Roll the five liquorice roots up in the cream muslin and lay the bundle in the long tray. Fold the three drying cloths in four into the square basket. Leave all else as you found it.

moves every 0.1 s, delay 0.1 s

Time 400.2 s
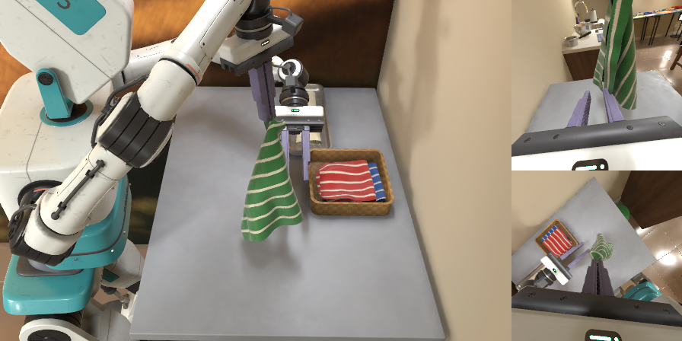C544 R506646440514599496425508434003e458610386 L522695445499545411400500501030e462669550

L496501496
L497501496
L498501498
L498500499
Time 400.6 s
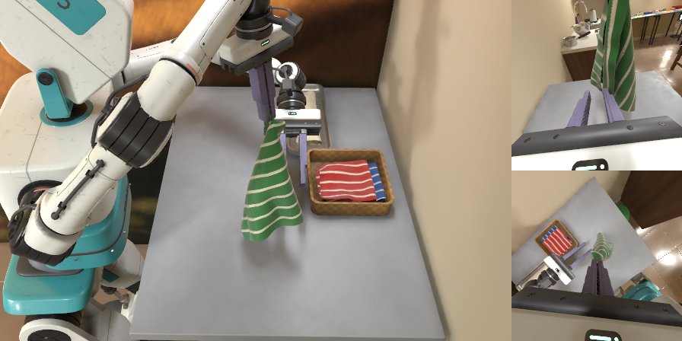C544 R506646440514599496425508434003e458610386 L521695444500545411400500500030e462669550

hold
hold
hold
hold
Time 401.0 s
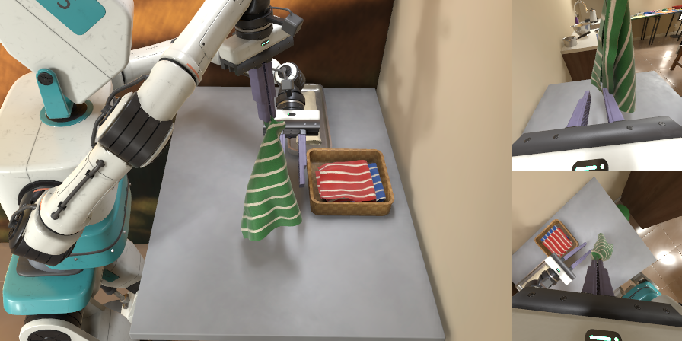C544 R506646440514599496425508434003e458610386 L520695443499545411400500500030e462669550

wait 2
L499501498
L498501497
L498501496
L499501496
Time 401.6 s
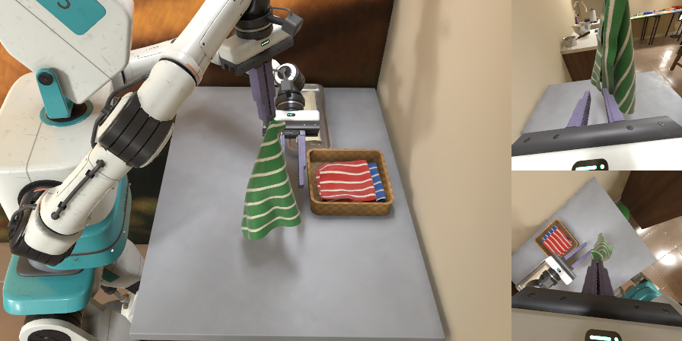C544 R506646440514599496425508434003e458610386 L520695443499545411400500501030e462669550

L499502495
L500503494
L500503494
L500503494
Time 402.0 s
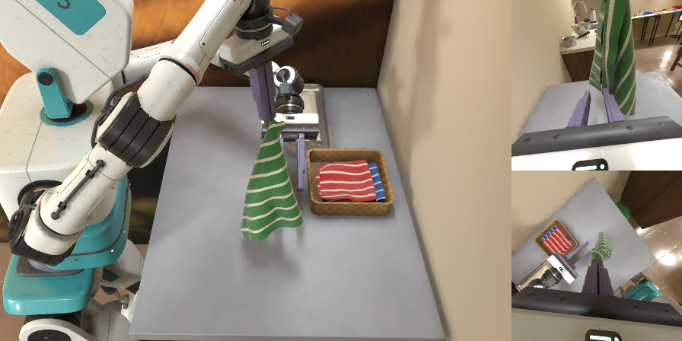C544 R506646440514599496425508434003e458610386 L519696441499545411400500501030e462669549

L499503493
L500503493
L500503493
L500503494
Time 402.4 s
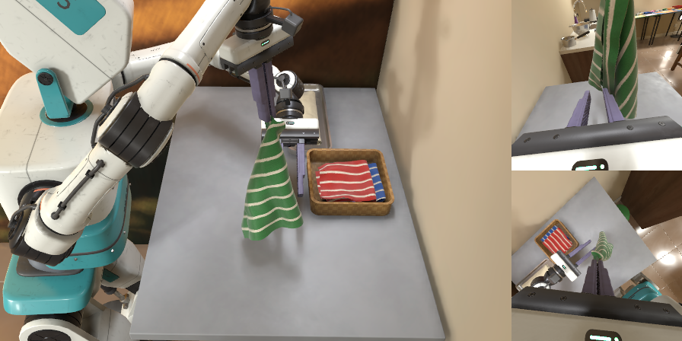C544 R506646440514599496425508434003e458610386 L519697438499545411400500501030e463670547

L500503495
L500502496
L500501498
hold
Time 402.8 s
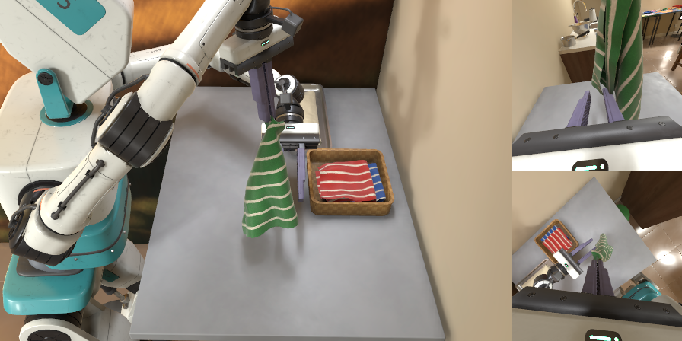C544 R506646440514599496425508434003e458610386 L519699435499545411400500501030e464670546

hold
hold
hold
hold
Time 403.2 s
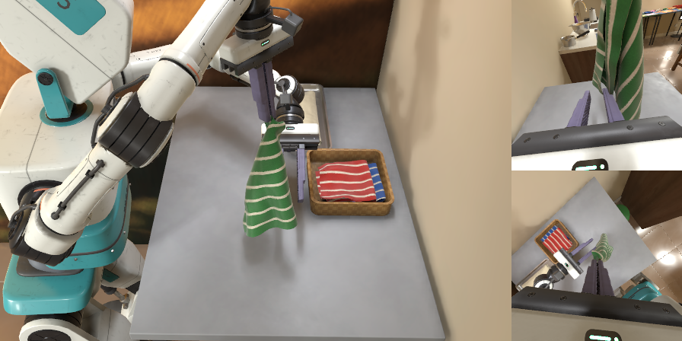C544 R506646440514599496425508434003e458610386 L519699435499545411400500501030e464670546

hold
hold
hold
hold
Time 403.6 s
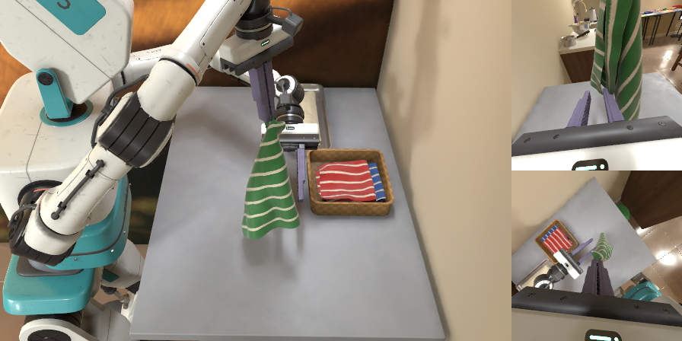C544 R506646440514599496425508434003e458610386 L519699435499545411400500501030e464670546

hold
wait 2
L500502497
L499503493
L499504491
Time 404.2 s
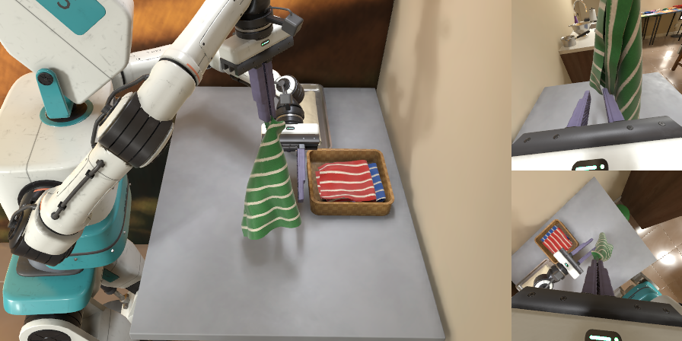C544 R506646440514599496425508434003e458610386 L519699435499545411400500501030e464670546

L499505491
L500505492
L500503494
L500502497
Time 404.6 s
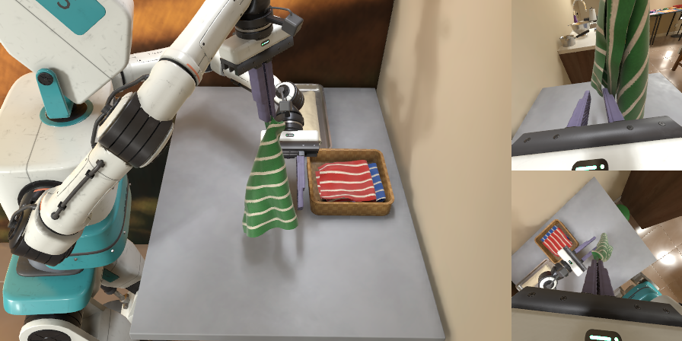C544 R506646440514599496425508434003e458610386 L519701431499545411400500501030e466671543

L500501499
hold
hold
hold
